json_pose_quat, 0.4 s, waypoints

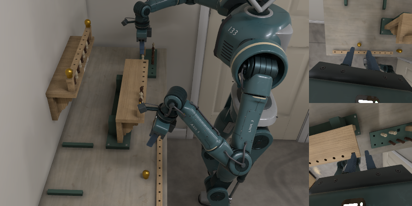R 467 -279 212, 1 1 -100, 1 -100 -1, 26. L 397 329 223, 35 -5 -94, -17 -99 0, 36. Base. Camera 376 1169 1094, 1 -77 -64, -100 -3 2
{"right": {"position": [0.467, -0.279, 0.212], "rotation": [0.003, -1.000, -0.003, -0.003], "gripper": 0.026}, "left": {"position": [0.397, 0.329, 0.223], "rotation": [0.013, 0.980, -0.083, 0.179], "gripper": 0.036}, "base": [0.000, 0.000, 0.000]}

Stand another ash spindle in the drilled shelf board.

{"right": {"position": [0.473, -0.405, 0.111], "rotation": [-0.002, -1.000, -0.003, 0.001]}}
